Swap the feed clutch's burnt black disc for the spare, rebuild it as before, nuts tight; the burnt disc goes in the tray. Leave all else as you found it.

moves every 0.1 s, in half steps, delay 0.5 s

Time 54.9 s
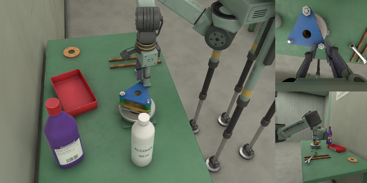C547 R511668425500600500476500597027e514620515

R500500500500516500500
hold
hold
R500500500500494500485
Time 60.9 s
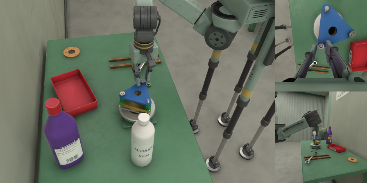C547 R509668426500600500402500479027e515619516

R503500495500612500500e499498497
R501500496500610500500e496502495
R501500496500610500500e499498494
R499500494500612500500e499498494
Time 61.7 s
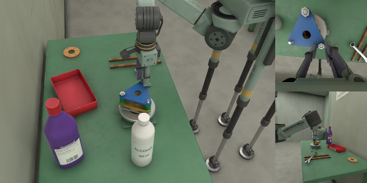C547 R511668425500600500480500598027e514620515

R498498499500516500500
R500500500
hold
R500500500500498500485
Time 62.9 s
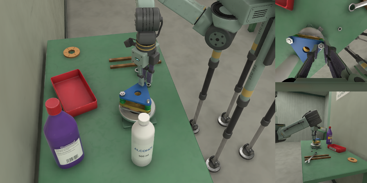C547 R511668424500600500562500578018e514619514

R498498503500390500500e503496507
R498498503500388500500e499504504
R496496502500388500500e502498504
R496496502500390500500e501500503
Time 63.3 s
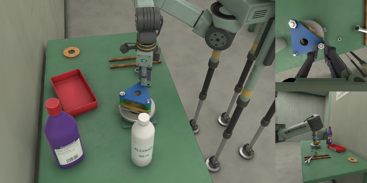C547 R511668425500600500507500600017e511626513

R494496501498390499500e504496505
R494496501498392499500e499504502
R496496499499390502500e500500500
R494496498499388502500e502494501
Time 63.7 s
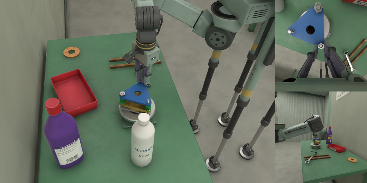C547 R511668426500600500433500574017e510628514

R495496497498388499500e501498498
R495494497498390499500e501498498
R496494495498392499500e498500496
R496494495500390500500e502488497
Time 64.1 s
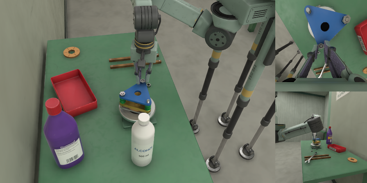C547 R510668426500600500400500505017e511628514

R499494494499388502500e497500493
R499494494497390501500e501498496
R500494493498388499500e496504492
R502494494500390500500e499496494
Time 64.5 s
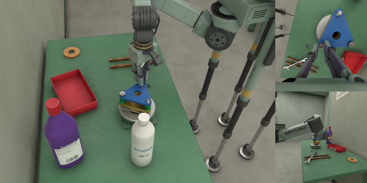C547 R509668426500600500428500431017e511628514

R502494494500388500500e496502492
R503494495500390500500e501494496
R503494495500390500500e496504495
R505494496500392500500
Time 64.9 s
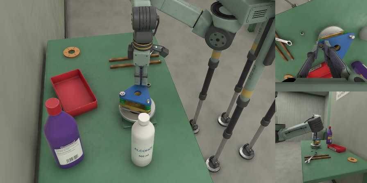C547 R508667425500600500499500400017e510628513

R504494498500408500500
R504494498498428499500e495512494
R503494499500458500500
R500496500500484500500
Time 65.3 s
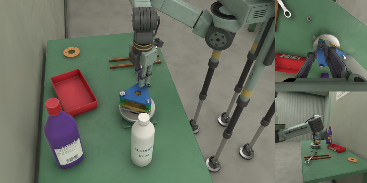C547 R509667424500600500571500430017e510628512

R500496500
hold
R500496500500500500510
R500496500500506500500
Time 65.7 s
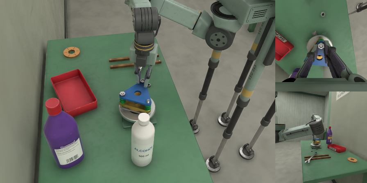C547 R509667424500600500598500483017e508633510

R500496500500514500500
R497498501500534500500
R497500501500554500500e512474508
R498502503500578500500
R498502503500598500500
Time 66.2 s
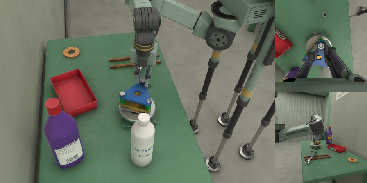C547 R509667424500600500599500486017e508632510

R495500504500608500500
R497500505500612500500e527450514
R499500504500610500500e515474510
R499500504500610500500e507492507
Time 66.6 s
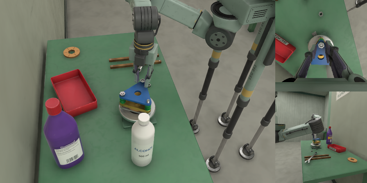C547 R509667424500600500593500464027e509629511

R499502504498610499500e501504506
R501500506500612500500e500506507
R502500504500610500500e501500506
R502500504500612500500e499506504
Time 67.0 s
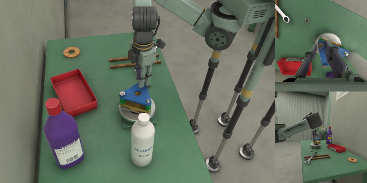C547 R508667424500600500543500410027e514620513

R504500505500610500500e505494506
R505500503500612500500e502498504
R504500501500610500500e503496502
R504502501500610500500e500502500
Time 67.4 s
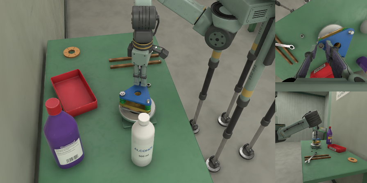C547 R508667425500600500466500406027e514620515

R504502501500610500500e500502500
R506500499500612500500e502496501
R505500496500612500500e497502498
R504500498500610500500e499498497
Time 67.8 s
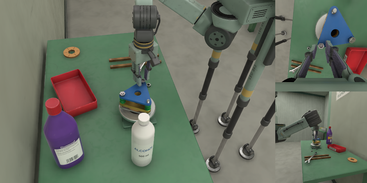C547 R509667426500600500409500459027e515619516

R504500498500610500500e498502496
R502500497500608500500e498502496
R502500494500610500500e495504494
R502500494500610500500e495506494
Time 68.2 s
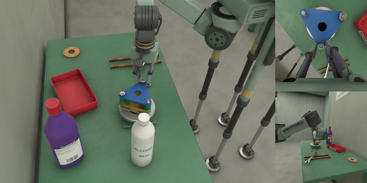C547 R510667426500600500407500537027e515619516

R501500496500610500500e501496496
R499500494500606500500e501496496
R498500496500594500500e501494496
R498500496500574500500e492512497
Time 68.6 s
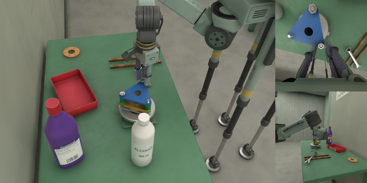C547 R511667426500600500461500592027e515619515

R498500499500542500500
hold
hold
hold
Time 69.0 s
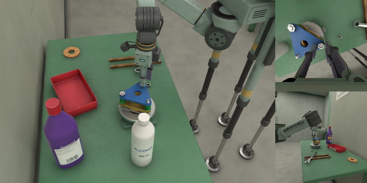C547 R511667424500600500538500593027e514619514

R500500500500494500485
R500500500500486500500
R502500501500468500500e489522498
R501500503500448500500
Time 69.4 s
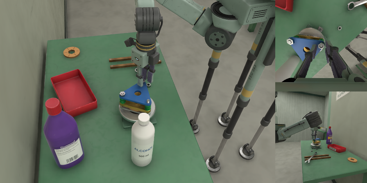C547 R511668424500600500567500574027e514620513

R501498503500424500500
R501498503500404500500
R499498504500396500500e494514501
R499498504500392500500e504494508
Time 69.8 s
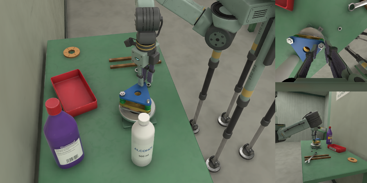C547 R511667424500600500564500577020e513621513

R498496503500392500500e503496507
R498496503500394500500e502498504
R496496502500392500500e499504504
R496496502500394500500e504494505
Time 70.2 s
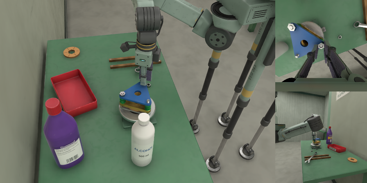C547 R511667425500600500518500598017e510628512

R494496501498394499500e501502503
R494496501498392499500e502498504
R496496499500392500500e497506501
R494496498499394502500e502496501
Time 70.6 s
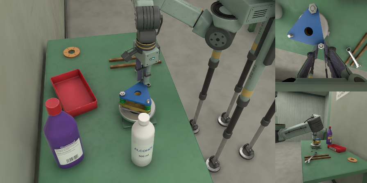C547 R511667426500600500444500583017e511628514

R495496497497392501500e500500500
R495496497498394499500e503492499
R496496495500394500500e498500496
R496496495499398502500e499498497
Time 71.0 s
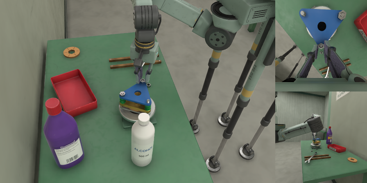C547 R510667426501600500402500520017e511628514

R498496496498412499500
R498496496498430499500e499500497
R499496497500460500500
R501496498499486502500
